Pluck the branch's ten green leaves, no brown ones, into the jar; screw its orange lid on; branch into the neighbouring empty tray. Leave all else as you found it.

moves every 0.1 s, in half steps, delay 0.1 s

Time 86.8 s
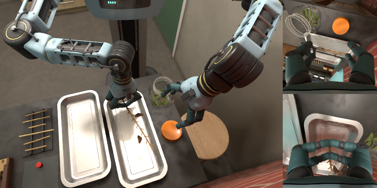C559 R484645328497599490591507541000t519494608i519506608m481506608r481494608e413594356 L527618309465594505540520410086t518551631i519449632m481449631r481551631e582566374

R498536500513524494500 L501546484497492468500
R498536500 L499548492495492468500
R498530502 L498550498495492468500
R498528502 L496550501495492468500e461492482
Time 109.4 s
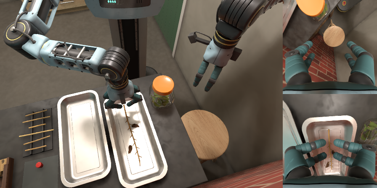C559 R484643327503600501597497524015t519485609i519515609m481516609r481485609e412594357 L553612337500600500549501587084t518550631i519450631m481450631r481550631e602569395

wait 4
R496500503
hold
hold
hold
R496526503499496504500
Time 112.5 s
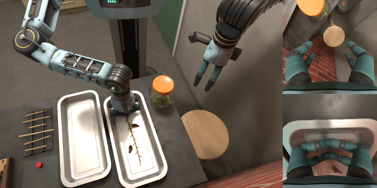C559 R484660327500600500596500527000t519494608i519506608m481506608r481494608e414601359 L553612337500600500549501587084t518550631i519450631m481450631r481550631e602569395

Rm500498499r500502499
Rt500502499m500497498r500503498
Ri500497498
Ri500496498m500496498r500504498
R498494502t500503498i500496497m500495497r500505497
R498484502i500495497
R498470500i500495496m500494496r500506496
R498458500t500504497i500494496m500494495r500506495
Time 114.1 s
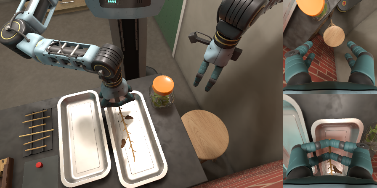C559 R477641327501600499596500527000t519494608i519506608m481506608r481494608e406594358 L553612337499600500549501587084t518550631i519450631m481450631r481550631e602569395

R353498503t500507494i500489491m500489490r500511490
R357508502e394488561
R373536502t500508493i500488490m500488489r500512489
R395566502
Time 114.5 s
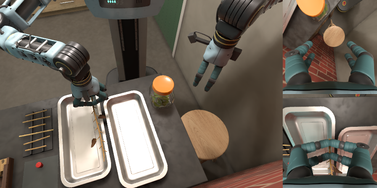C559 R454639327500600499596500527000t519494608i519506608m481506608r481494608e388593366 L553612337499600500549501587084t518550631i519450631m481450631r481550631e602569395

R432584503i500487489m500487488r500513488
R464586502
R488574502t500509492i500486488m500486487r500514487
R496560503
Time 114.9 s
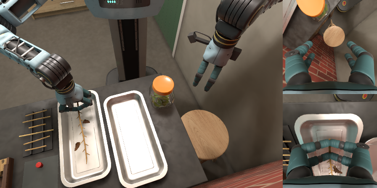C559 R440653327500600500596500527000t519494608i519506608m481506608r481494608e380596374 L552611337500600500549501587084t518550631i519450631m481450631r481550631e602569395

R500542502i500486487m500485486r500515486
R498528502t500510491i500485486m500485485r500515485
R498516502
Rt500511490i500484485m500484484r500516484
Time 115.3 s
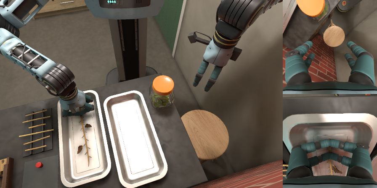C559 R440659327500600500596500527000t519494608i519506608m481506608r481494608e380598374 L552612337500600500549501587084t518550631i519450631m481450631r481550631e602569395

hold
R500500502i500484484m500483483r500517483
hold
Rt500512489i500483483m500482482r500518482
Rt500506495i500490492m500490492r500510492
Rt500499500i500499500m500501500r500500499
Rt500498500i500502500m500502500r500498500
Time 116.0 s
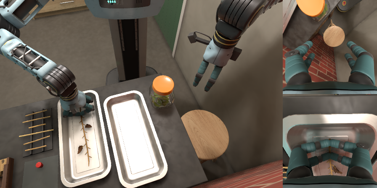C559 R440660327500600500596500527000t519494608i519506608m481506608r481494608e380598374 L552612337500600500549501587084t518550631i519450631m481450631r481550631e602569395

Rt500496500i500505500m500505500r500495500
Rt500491500i500510500m500510500r500490500
Rt500491501i500510501m500509501r500490501
Rm500507501r500493501
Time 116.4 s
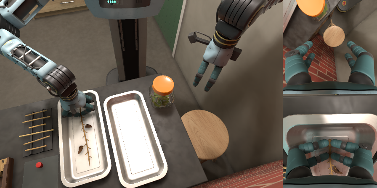C559 R440660327500600500596500527006t519488608i519511608m481511608r481489608e380598374 L552612337500600500549501587084t518550631i519450631m481450631r481550631e602569395

Ri500505501m500505501r500496501
R500496502t500499501i500504501m500503501r500497501
R500488502t500499501m500503501r500499501
R500470502i500501501m500501501r500500501
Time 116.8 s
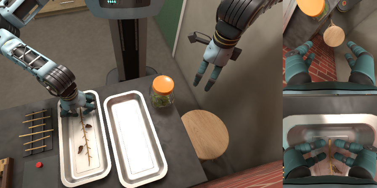C559 R440660327500600500596500527017t519484609i519517608m481517609r481483609e380598374 L552612337500600500549501587084t518550631i519450631m481450631r481550631e602569395

R498446502i500499500m500499500
R498430502t500490502i500509502m500509502r500490502
R498422500t500479511i500520511m500521511r500479511
R499416504t500481510m500520511
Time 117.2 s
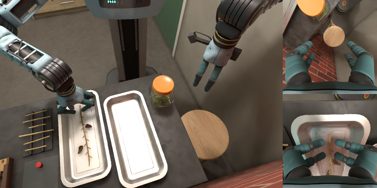C559 R440652327500600499596500527025t519479610i519521610m481520610r481480610e379596374 L552612337500600500549501587084t518550631i519450631m481450631r481550631e602569395

R498408510t500487507
R494402525t500495502e490462500
R490402540t500498501r500497501e479458509
R489414548e478464514
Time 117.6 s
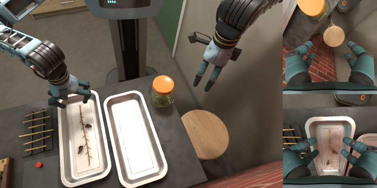C559 R439635330500600499596500527059t519462620i519537620m481537620r481463620e377590374 L553612337500600500549501587084t518550631i519450631m481450631r481550631e602569395

R489430546
R491452536
R495474521
R498488510
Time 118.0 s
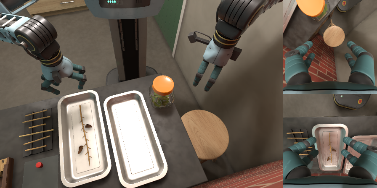C559 R438626335500600499596500527059t519462620i519537620m481538620r481462620e375586376 L552611337500600500549501587084t518550631i519450631m481450631r481550631e602569395

hold
hold
hold
hold
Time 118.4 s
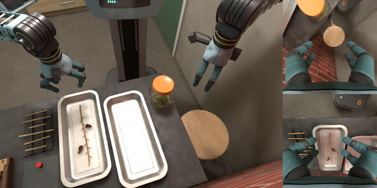C559 R438625336500600500596500527059t519462620i519537620m481538620r481462620e374586376 L552612337500600500549501587084t518550631i519450631m481450631r481550631e602569395

hold
hold
hold
hold
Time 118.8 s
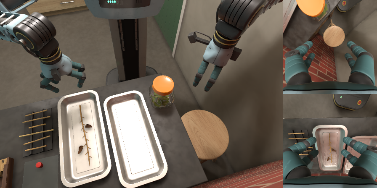C559 R438625336500600500596500527059t519462620i519537620m481538620r481462620e374586376 L552612337500600500549501587084t518550631i519450631m481450631r481550631e602569395

hold
hold
hold
hold
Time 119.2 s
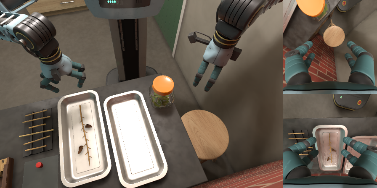C559 R438625336500600500596500527059t519462620i519537620m481538620r481462620e374586376 L552612337500600500549501587084t518550631i519450631m481450631r481550631e602569395

done
